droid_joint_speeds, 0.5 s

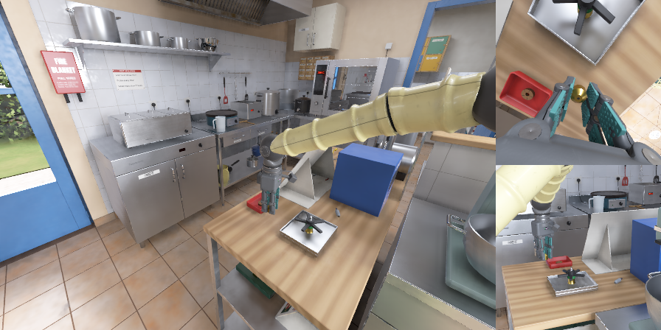R joints 130 12 49 94 -49 -63 -19, 744 54 102, 1 -1 -100, -97 23 -1, 24. Torso joints 529. Base. Camera 141 18 550, 89 18 -42, 19 -98 0

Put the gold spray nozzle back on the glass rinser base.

[0.05, 0.39, 0.01, 0.17, -0.18, -0.14, -0.76, 0.86, 0.000, 0.000, 0.000, 0.000]
